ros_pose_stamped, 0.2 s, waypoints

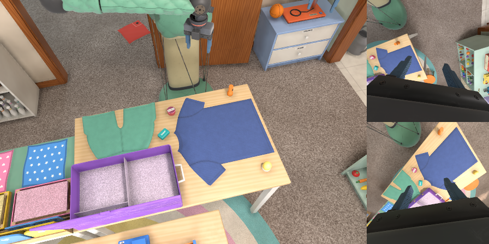R 566 -10 1278, 0 0 -100, 51 86 0, 79. L 529 524 1350, 0 1 -100, 51 86 0, 79. Base. Camera 1386 -186 2048, -52 5 -85, 18 98 -5
right_pose: {position: {x: 0.5659, y: -0.0095, z: 1.2785}, orientation: {x: 0.267, y: 0.964, z: -0.002, w: 0.001}}
right_gripper: {position: 0.0790}
left_pose: {position: {x: 0.5294, y: 0.5240, z: 1.3496}, orientation: {x: -0.265, y: -0.964, z: -0.002, w: 0.001}}
left_gripper: {position: 0.0792}
base: {forward: 0.0000, left: 0.0000, turn_left: 0.000}

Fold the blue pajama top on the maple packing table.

right_pose: {position: {x: 0.5528, y: -0.0181, z: 1.2454}, orientation: {x: 0.309, y: 0.951, z: -0.002, w: 0.000}}
right_gripper: {position: 0.0750}
left_pose: {position: {x: 0.5334, y: 0.4937, z: 1.3150}, orientation: {x: -0.307, y: -0.952, z: 0.002, w: 0.001}}
left_gripper: {position: 0.0752}
base: {forward: 0.0000, left: 0.0001, turn_left: 0.000}
